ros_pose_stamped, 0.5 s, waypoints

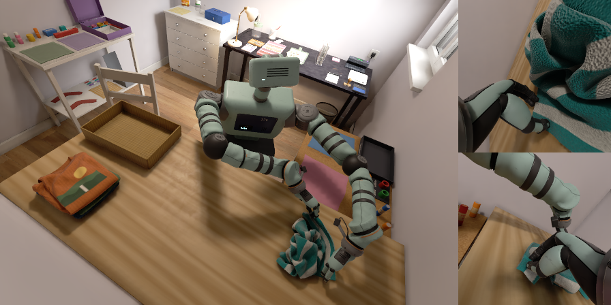R 519 225 43, 15 38 -91, 82 47 33, 1, tips 11 36 103, 14 50 105, 3 49 104. L 721 251 15, 16 14 -98, -65 76 0, 37, tips 12 -14 105, 17 -64 105, 4 -64 105. Base. Camera 912 -186 794, -66 8 -75, -2 99 12
right_pose: {position: {x: 0.5194, y: 0.2245, z: 0.0425}, orientation: {x: -0.470, y: -0.857, z: -0.207, w: 0.027}}
right_gripper: {position: 0.0012}
right_thumb: {thumb_x: 0.0113, thumb_y: 0.0358, thumb_z: 0.1027}
right_index: {index_x: 0.0136, index_y: 0.0498, index_z: 0.1049}
right_middle: {middle_x: 0.0032, middle_y: 0.0494, middle_z: 0.1039}
left_pose: {position: {x: 0.7213, y: 0.2510, z: 0.0145}, orientation: {x: -0.348, y: 0.932, z: 0.036, w: 0.101}}
left_gripper: {position: 0.0374}
left_thumb: {thumb_x: 0.0121, thumb_y: -0.0142, thumb_z: 0.1045}
left_index: {index_x: 0.0172, index_y: -0.0641, index_z: 0.1052}
left_middle: {middle_x: 0.0035, middle_y: -0.0643, middle_z: 0.1051}
base: {forward: 0.0000, left: 0.0000, turn_left: 0.000}

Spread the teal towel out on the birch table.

right_pose: {position: {x: 0.5199, y: 0.2244, z: 0.0419}, orientation: {x: -0.470, y: -0.857, z: -0.207, w: 0.027}}
right_gripper: {position: 0.0000}
right_thumb: {thumb_x: 0.0158, thumb_y: 0.0572, thumb_z: 0.0919}
right_index: {index_x: 0.0168, index_y: 0.0335, index_z: 0.0984}
right_middle: {middle_x: 0.0038, middle_y: 0.0445, middle_z: 0.1016}
left_pose: {position: {x: 0.7205, y: 0.2509, z: 0.0092}, orientation: {x: -0.347, y: 0.932, z: 0.037, w: 0.099}}
left_gripper: {position: 0.0233}
left_thumb: {thumb_x: 0.0136, thumb_y: -0.0281, thumb_z: 0.1024}
left_index: {index_x: 0.0170, index_y: -0.0559, index_z: 0.1039}
left_middle: {middle_x: 0.0035, middle_y: -0.0603, middle_z: 0.1041}
